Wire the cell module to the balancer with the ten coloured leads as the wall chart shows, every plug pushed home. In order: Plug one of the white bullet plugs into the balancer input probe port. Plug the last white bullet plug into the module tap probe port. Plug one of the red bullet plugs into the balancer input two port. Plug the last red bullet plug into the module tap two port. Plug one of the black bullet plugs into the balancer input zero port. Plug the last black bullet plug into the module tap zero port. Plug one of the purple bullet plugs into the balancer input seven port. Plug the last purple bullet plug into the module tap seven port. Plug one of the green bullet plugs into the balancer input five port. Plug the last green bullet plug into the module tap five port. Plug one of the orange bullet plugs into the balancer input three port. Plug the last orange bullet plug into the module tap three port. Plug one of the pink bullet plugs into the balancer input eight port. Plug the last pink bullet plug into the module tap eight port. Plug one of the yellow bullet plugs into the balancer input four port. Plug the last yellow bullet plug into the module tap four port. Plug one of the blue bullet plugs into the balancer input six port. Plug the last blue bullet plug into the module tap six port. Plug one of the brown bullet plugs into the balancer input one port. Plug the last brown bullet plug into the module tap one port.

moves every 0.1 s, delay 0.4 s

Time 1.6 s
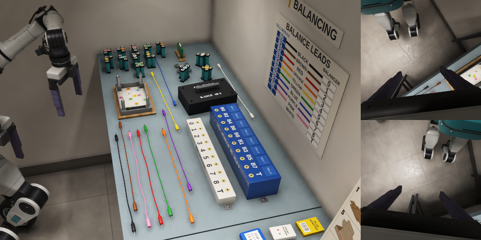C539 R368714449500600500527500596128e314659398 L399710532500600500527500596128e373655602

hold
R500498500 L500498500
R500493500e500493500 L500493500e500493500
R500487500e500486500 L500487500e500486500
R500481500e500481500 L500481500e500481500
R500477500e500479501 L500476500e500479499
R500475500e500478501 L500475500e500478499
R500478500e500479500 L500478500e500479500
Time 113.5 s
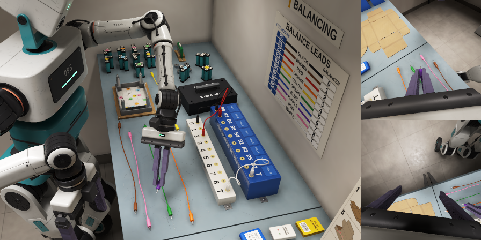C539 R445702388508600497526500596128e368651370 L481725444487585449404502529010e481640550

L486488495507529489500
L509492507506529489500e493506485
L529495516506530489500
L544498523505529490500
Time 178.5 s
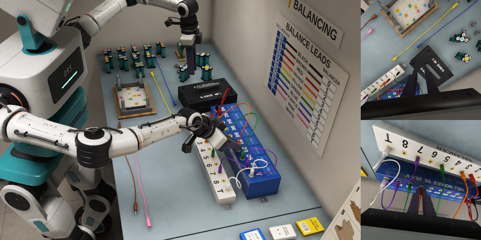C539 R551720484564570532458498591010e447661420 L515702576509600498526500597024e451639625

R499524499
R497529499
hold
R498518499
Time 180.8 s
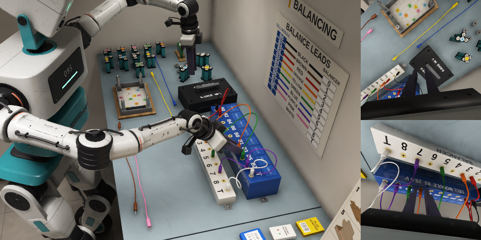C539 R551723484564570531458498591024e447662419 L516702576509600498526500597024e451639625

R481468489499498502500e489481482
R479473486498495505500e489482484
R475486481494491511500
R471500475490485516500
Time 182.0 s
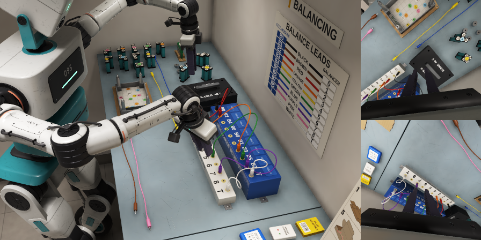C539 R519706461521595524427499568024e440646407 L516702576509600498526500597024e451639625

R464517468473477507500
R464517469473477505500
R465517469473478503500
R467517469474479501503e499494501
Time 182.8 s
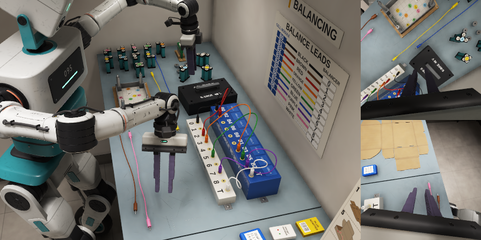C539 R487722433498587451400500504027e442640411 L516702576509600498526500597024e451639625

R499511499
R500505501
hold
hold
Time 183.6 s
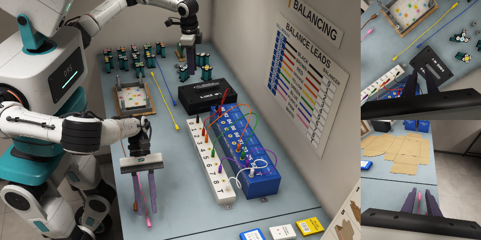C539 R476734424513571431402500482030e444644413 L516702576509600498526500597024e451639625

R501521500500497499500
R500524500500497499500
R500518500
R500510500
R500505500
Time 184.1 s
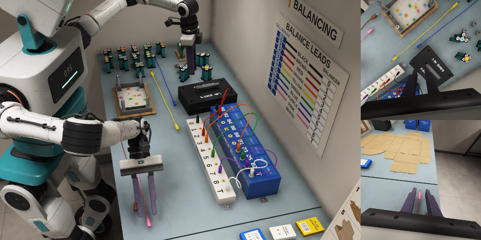C539 R476737424514571431402500481030e444646413 L516702576509600498526500597024e451639625

hold
hold
R500499500500500500470
hold
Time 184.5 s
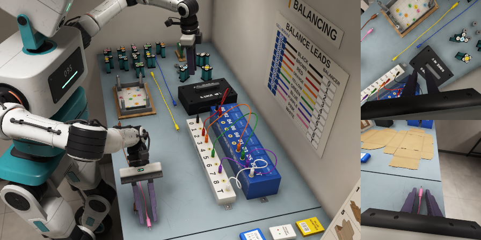C539 R476745424516571431402501478030e445651414 L516702576509600498526500597024e451639625

hold
hold
hold
hold
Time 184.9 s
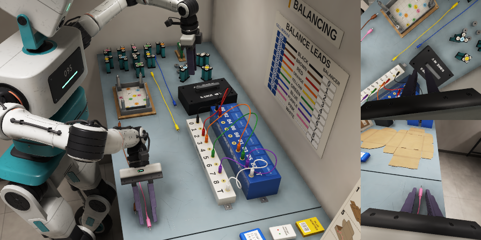C539 R476745424516571431402501478030e445651414 L516702576509600498526500597024e451639625

R500499500
R500491500
R500481500e498484500
R500478500e497482499
R500479500
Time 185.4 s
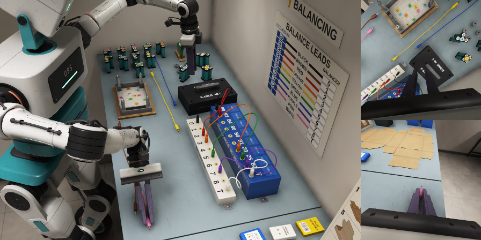C539 R476745424516571431402501478010e445651414 L516702576509600498526500597024e451639625

R500487500
hold
hold
hold
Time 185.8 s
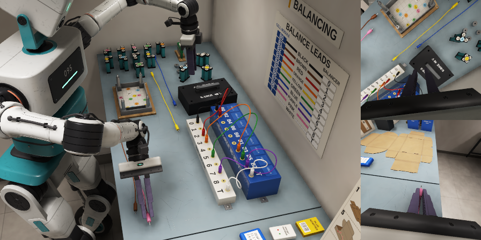C539 R476737424516571431402501478010e444646414 L516702576509600498526500597024e451639625

hold
R504498502503504501500
R509496506507510502500
R517493511513517502500
R523491516518523501500
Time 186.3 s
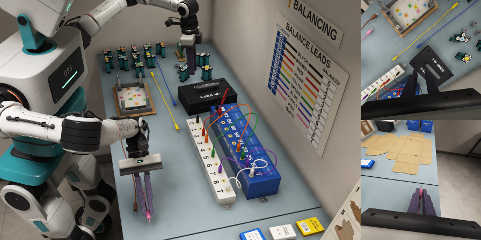C539 R476735424516571431402501478010e443644413 L516702576509600498526500597024e451639625

R527489518521527499500
R528488518522528496500
R529488518522528493500
R529488519521528491500e497502494
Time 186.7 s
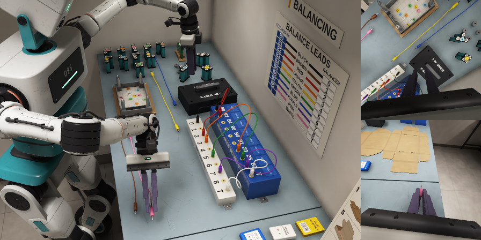C539 R481733427504578438400500493010e443644412 L516702576509600498526500597024e451639625

R528489519520528489500e496502491
R529488519519529487500e493501487
R529488519518529485500
R529488519516528484500
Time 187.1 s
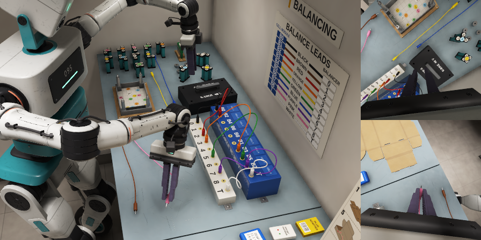C539 R493728435488594469407500536010e443647411 L516702576509600498526500597024e451639625

R528488519514527482500
R528488519512527480500
R529488519511523477500
R529489518510518475500e488497486
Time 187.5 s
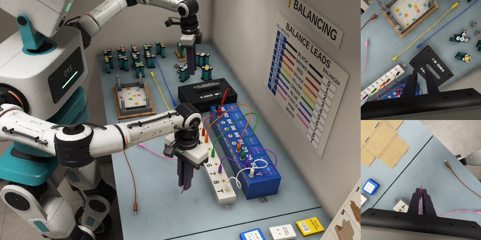C539 R506723443501600501432500573010e440648406 L516702576509600498526500597024e451639625

R527495517509513475500
R525502516508508477500
R523512514506503482500
R522519510504500487500
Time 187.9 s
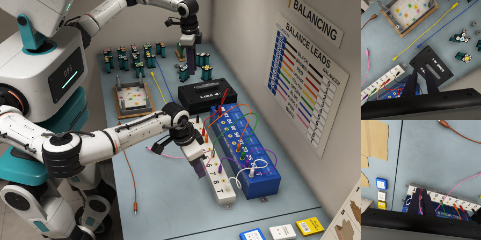C539 R519717451535593512465501594010e435648399 L516702576509600498526500597024e451639625

R518525506502500493500
R513527503
R508520501
R504512500
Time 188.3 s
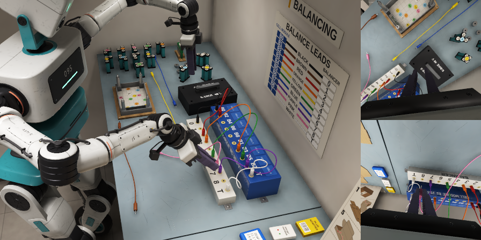C539 R530718458565575515478499598010e434652397 L516702576509600498526500597024e451639625

hold
R500501500
R500500500
hold
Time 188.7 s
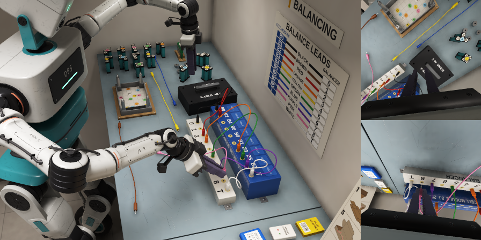C539 R537729460569570517478499597010e436661400 L516702576509600498526500597024e451639625

hold
R500502500
R499504501
R499507501
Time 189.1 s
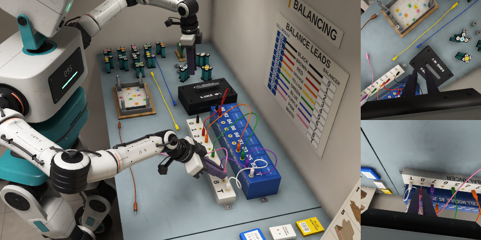C539 R537730460569570517478499597010e437662400 L516702576509600498526500597024e451639625

R500508500e501503502
R500507500e501502502
R500506500e501502501
Re501502501
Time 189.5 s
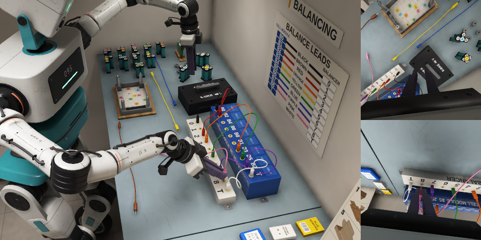C539 R537731460569570517478499597010e437662400 L516702576509600498526500597024e451639625

R500504500
hold
hold
hold
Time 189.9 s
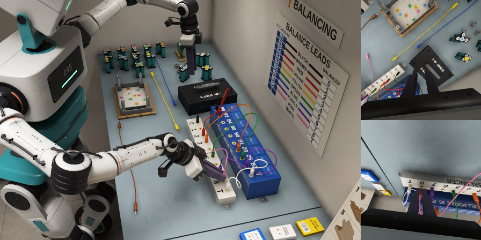C539 R537733460570570517478499597010e437663401 L515702576509600498526500597024e451639625

R500508500
R499515500
R498521500
R498525499
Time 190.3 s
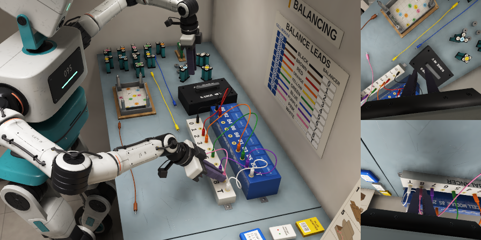C539 R537734460570570517478499597010e437663401 L516702576509600498526500597024e451639625

hold
R498516499499500504500
R498508500
R499501500
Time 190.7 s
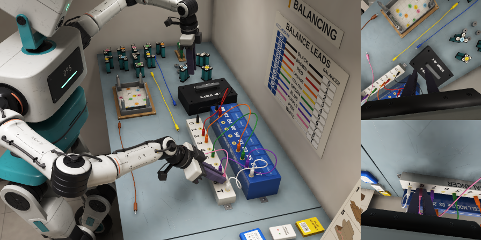C539 R537736460572568517478499597011e437666401 L515702576509600498526500597024e451639625

R499499500
hold
hold
hold
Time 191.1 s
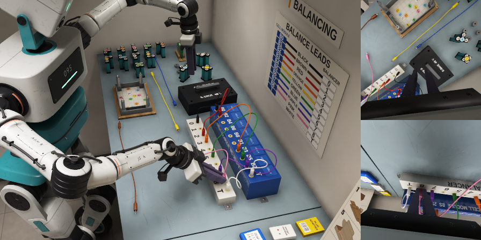C539 R537736460571568517477499597010e436667401 L515702576509600498526500597024e451639625

hold
R499499500500500500514
hold
hold
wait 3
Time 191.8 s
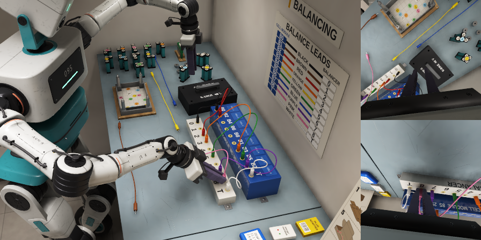C539 R537736460570570516478499597010e437665401 L516702576509600498526500597024e451639625

R498498499 L498501496501500501500
R494493498e498492496 L495504489501500503500
R488484497 L490507478501499507500
R482475495 L484511466502498510500
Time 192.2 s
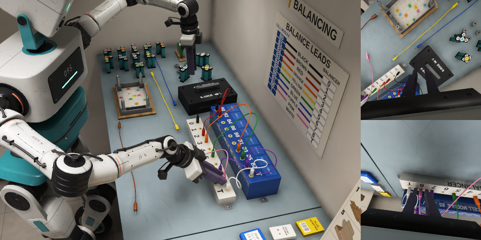C539 R537735460570570517478499597024e437665401 L516702576509600498526500597024e451639625

R477470493500501502500 L479514456503498513503
R474467489499503505500 L476516451503498514500e531490462
R468471483498506509500 L476517450503498515500
R460477476498510514500e485471488 L476517450503498515500
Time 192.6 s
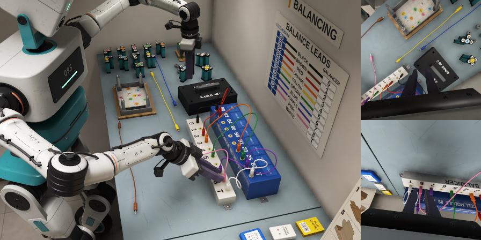C539 R533730459570570516478499597024e435662399 L512705569501600500525500597024e455637621

R454481471498512518500e484469490 L476517450503498515500
R450483468498513521500e484475491 L476516450502498514500
R449484467499514522500e483481491 L476516450502497514500
R449484467500514522500 L476517449502497515500
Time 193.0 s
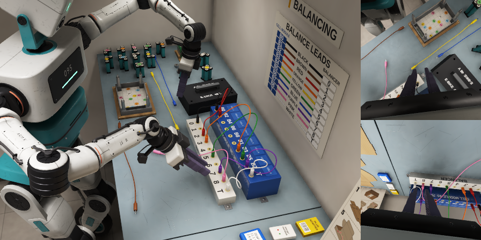C539 R519717453564576510485499599024e429653391 L501712547479598505522499598027e468634605

R450485468501514522500 L476518450501498515503
R452485469502513521500 L477518453501498514500e510524452
R459487475502511517500 L481520461501498511500
R471491482502508512500 L486522471501498508500
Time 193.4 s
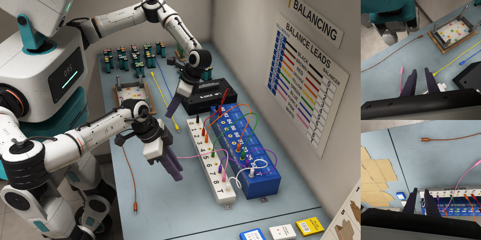C539 R498709440539592499505499600024e421642387 L490719525457590509518499598027e479638583

R484495490501505508500 L492521484500499505500
R494498496 L498517494
L500510499
L500504500
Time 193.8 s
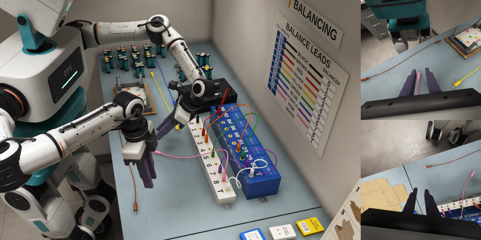C539 R478703428514599498523499597024e412638382 L480728506440579510516499599030e484649561

hold
hold
hold
hold
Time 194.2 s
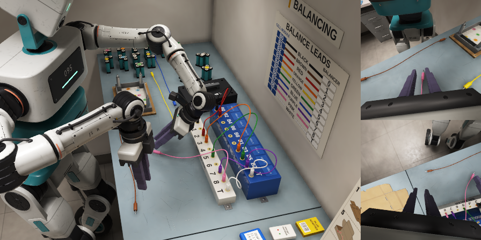C539 R476702426509600498526500597024e411638381 L479734503438577510515500599030e484656556

L501506501501501503503
L501513502501502507505
L501521502501502507500
L501524501501502505500
L500519501
L500511500
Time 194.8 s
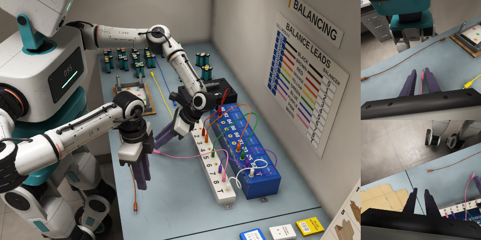C539 R475702426509600498526500597024e411638381 L479735503437577510516500599030e484657555

hold
L500501500500500500500
L500500500500500500465
hold
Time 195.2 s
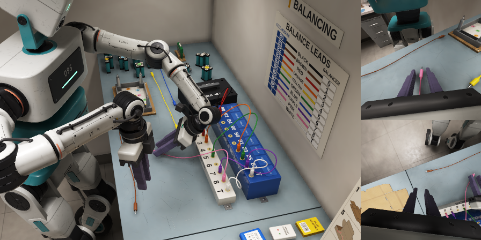C539 R476702426509600498526500597024e411638381 L479744504430571513518500598035e482667548

hold
hold
hold
hold
L500499500
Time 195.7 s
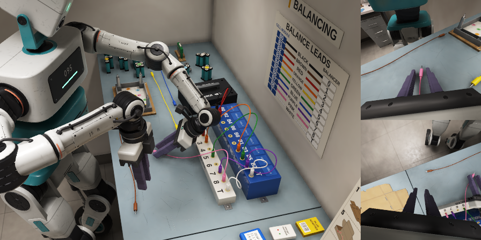C539 R476702426509600498526500597024e411638381 L479745504431571513518500598035e482668548

L500490500e502491500
L500481500
L500478500
L500479500
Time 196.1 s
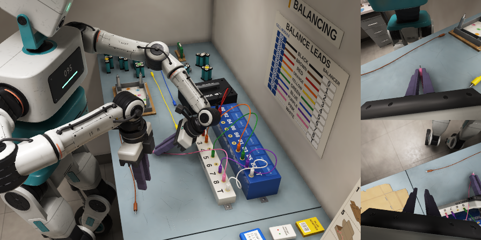C539 R476702426509600498526500597024e411638381 L480745504431571513518500598011e482668548

L500487500
hold
hold
hold
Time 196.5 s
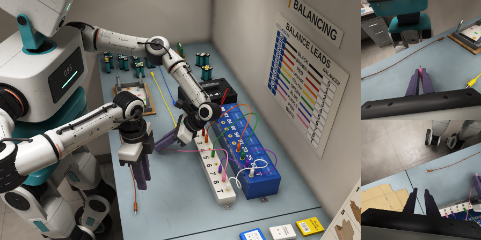C539 R476702426509600498526500597024e411638381 L480738504431571513518500598011e483663550

hold
L505492500499499496500
L513483500498499490500
L523470500497498481500e501457522
L530459500497497475500e497446526
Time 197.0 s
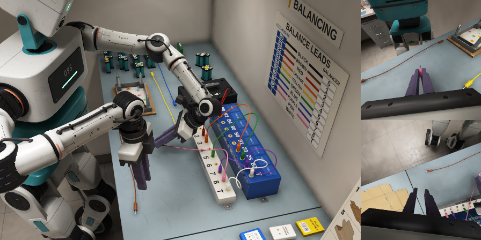C539 R476702426509600498526500597024e411638381 L480735504431571513518500598011e483661550

L534451500497497472500e491444527
L536450500497497470500e486447524
L538455499497496469500e483453521
L538461499497496468500
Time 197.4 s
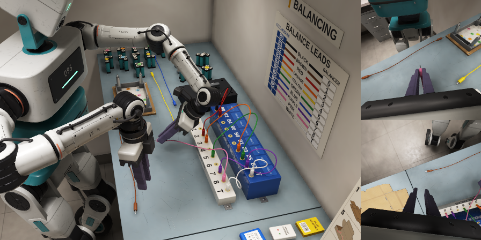C539 R476702426508600498526500597024e411638381 L485728503443581510516500599011e483651556

L540470500498496467500
L541478500499496466500
L543487500499496465500e485475500
L543493500499496465500e488481493
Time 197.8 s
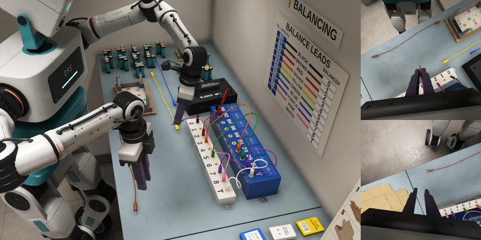C539 R476702426508600498526500597024e411638381 L501706503485599503511499599011e478627567

L541499500500497468500e499498491
L540504500500497473500e510514491
L538513502500498482500e516524494
L534521503500499490500e518531498
